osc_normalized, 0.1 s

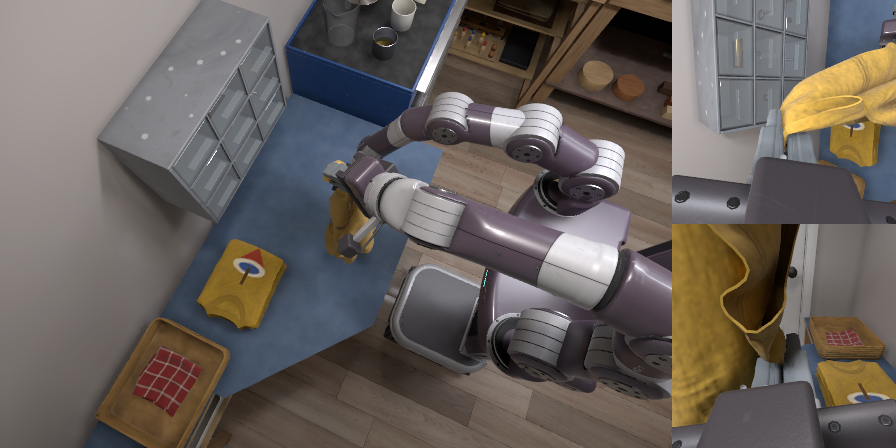R 528 62 1065, 1 100 3, 98 -1 21, 6. L 514 102 1398, 72 -30 -62, -61 14 -78, 7. Base. Camera 396 359 1957, 14 -30 -94, -91 -42 0

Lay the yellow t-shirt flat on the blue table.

[0.006, -0.040, 0.011, -0.016, -0.038, -0.048, 0.88, 0.009, 0.020, -0.009, 0.008, 0.017, 0.072, 0.90, 0.000, 0.000, 0.000]
